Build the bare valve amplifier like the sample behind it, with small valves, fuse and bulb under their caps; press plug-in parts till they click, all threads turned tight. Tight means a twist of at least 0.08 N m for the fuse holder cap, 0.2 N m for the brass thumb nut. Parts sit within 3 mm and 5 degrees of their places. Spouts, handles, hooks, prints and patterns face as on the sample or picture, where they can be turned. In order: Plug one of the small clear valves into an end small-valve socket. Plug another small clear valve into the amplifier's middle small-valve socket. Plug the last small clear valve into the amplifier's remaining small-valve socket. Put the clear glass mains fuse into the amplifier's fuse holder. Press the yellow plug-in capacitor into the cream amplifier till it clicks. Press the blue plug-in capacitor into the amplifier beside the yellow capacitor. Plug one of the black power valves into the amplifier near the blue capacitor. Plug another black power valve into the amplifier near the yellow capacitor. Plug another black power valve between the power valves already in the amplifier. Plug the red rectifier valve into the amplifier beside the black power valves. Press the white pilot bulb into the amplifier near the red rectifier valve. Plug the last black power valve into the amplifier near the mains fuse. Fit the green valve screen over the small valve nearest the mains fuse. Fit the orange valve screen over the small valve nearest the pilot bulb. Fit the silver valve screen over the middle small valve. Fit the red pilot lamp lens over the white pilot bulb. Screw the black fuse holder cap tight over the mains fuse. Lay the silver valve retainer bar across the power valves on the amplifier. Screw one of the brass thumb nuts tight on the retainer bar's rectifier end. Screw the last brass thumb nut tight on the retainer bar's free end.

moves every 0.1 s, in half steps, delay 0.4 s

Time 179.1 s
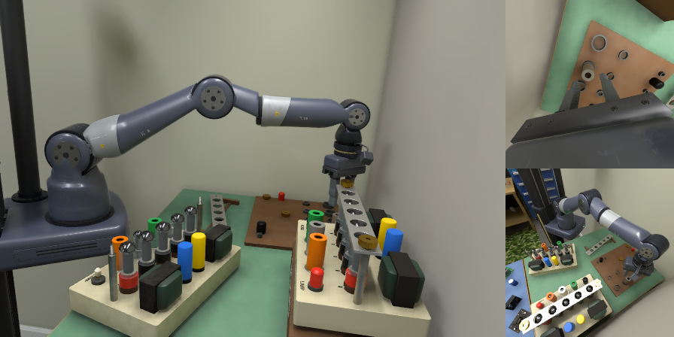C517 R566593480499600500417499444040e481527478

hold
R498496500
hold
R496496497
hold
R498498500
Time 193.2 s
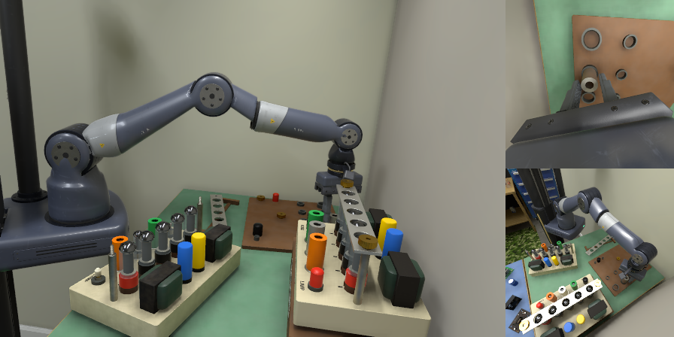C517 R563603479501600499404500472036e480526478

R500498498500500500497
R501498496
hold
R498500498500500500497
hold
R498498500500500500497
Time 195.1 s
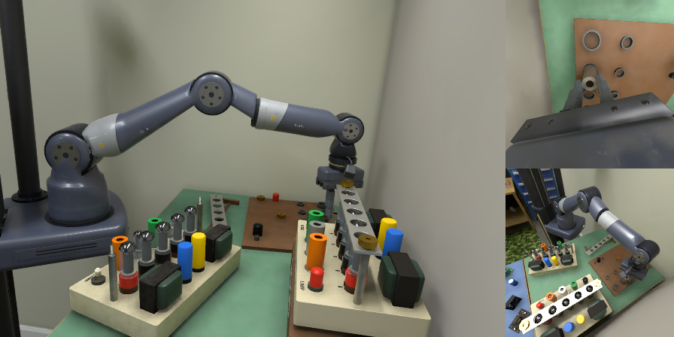C517 R564600479501600499404500472028e480525477

R498490500
R498482500
R498480500
R498484500
hold
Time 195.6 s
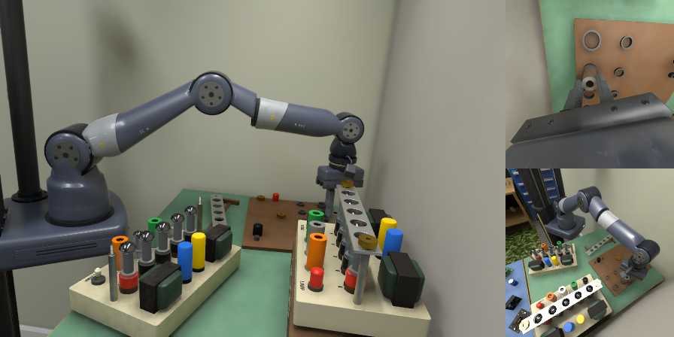C517 R564599479501600499404500472028e480525477

hold
hold
R483482492500500500490
R462462481500500500490
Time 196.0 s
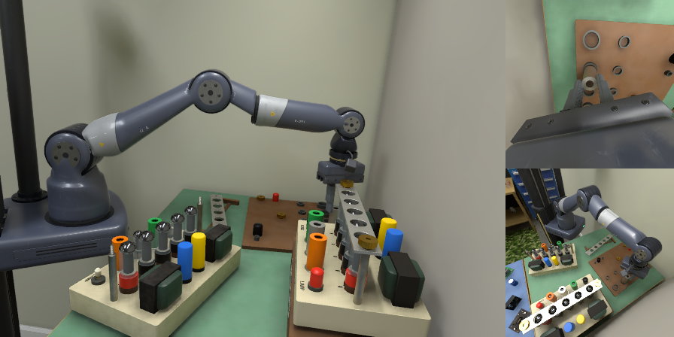C517 R564596479501600499404500472028e479524477

R438452467500498500490
R419454459
R409458455500498500500
R407462455
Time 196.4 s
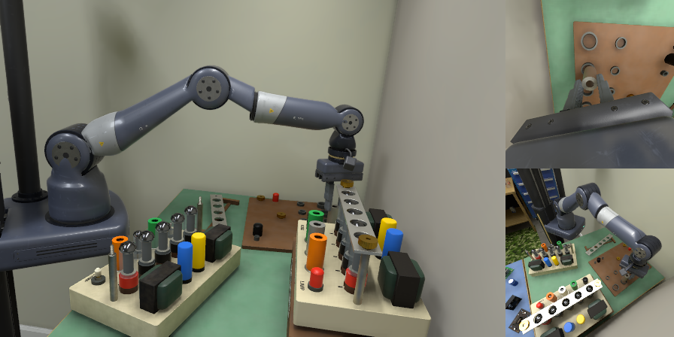C517 R561594478501600499404500472028e478522477

R406464453502496500500
R408466453
R408466451500496502500
R408468451500496502500
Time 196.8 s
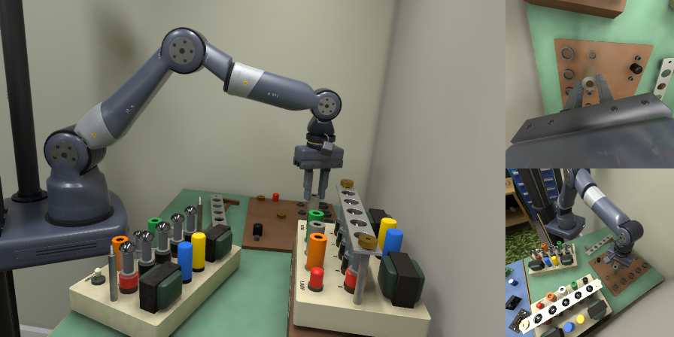C517 R544584469501600499404501471027e464502473

R408468453500496500500
R410468453
R410468453500496502500
R410468453
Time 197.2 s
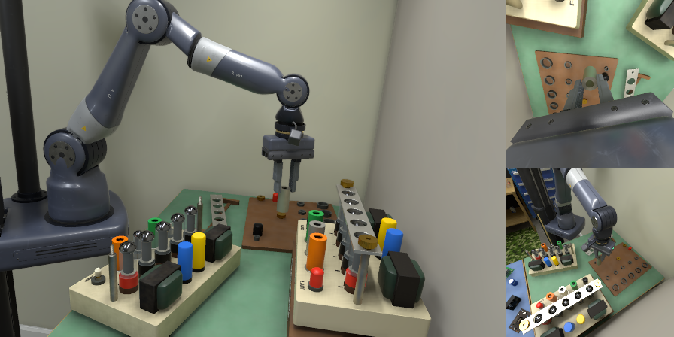C517 R524577458501600500405501468027e447488469

R410468453500496500500
R408468453500496500500
R408468453502496500500
R412468454
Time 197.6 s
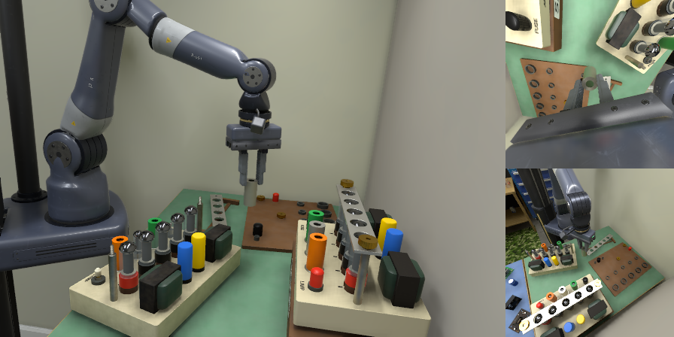C517 R505570448502600501406502465027e429480468

R410470451500496502500
R408476451500496502500
R408488451500496502500
R410502451
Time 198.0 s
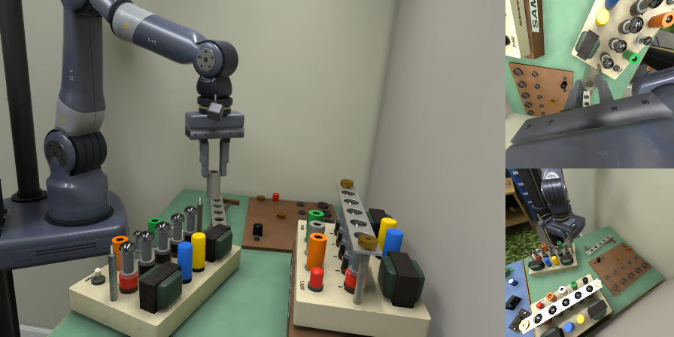C517 R484563437502600502407503463027e412475469

R419532457500498500500
R434558465500498500500
R459566476
R483558490
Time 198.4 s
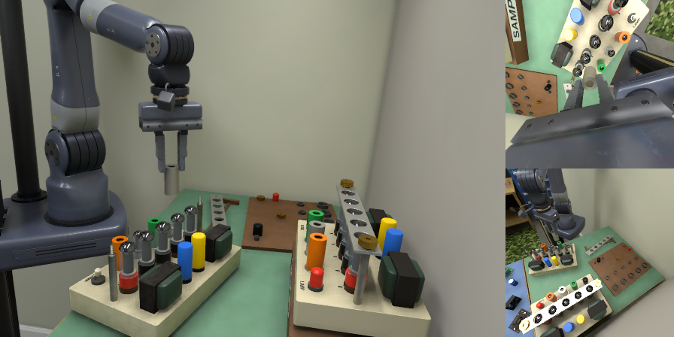C517 R464559426502600502408503460027e400474474

R496534497
R500512500
hold
hold
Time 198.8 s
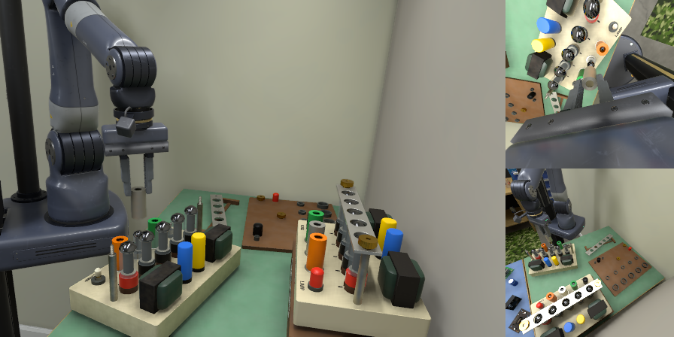C517 R452571420502600503409503459027e398474475

hold
hold
R502500498
R504500499
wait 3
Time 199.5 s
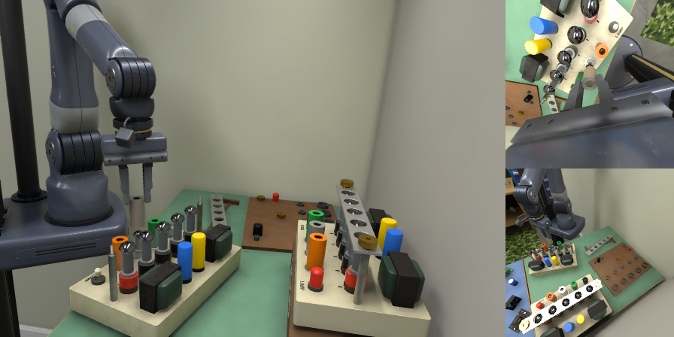C517 R452574420502600502409503459027e400474473

R500508500498500502500
R500518502496500501500
R500530502
R500536500
R500540500
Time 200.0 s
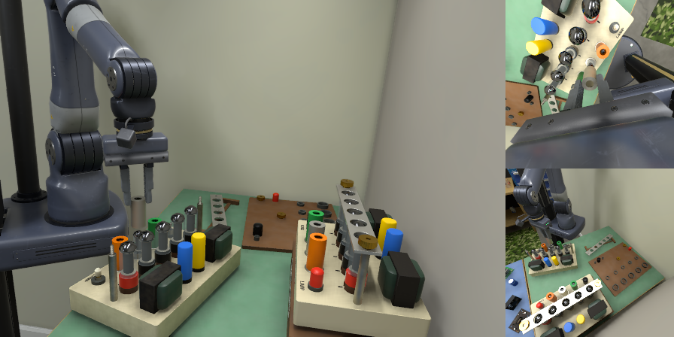C517 R452574420502600502409503459027e400474473

R500542502
R500534500
R500524500
R500520500
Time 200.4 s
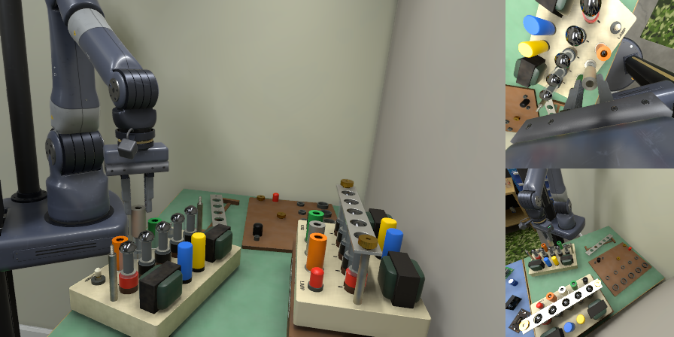C517 R452580420501600500409501459027e402474471

R500518500
R500518500
R500520500
R500522502
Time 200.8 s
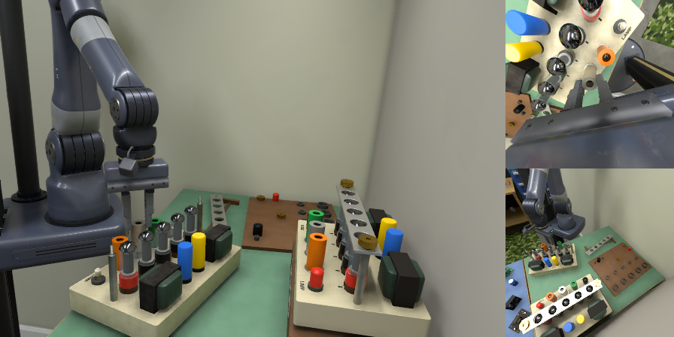C517 R452587420501600501409501459027e406474467

R500528502
hold
R500520502
hold
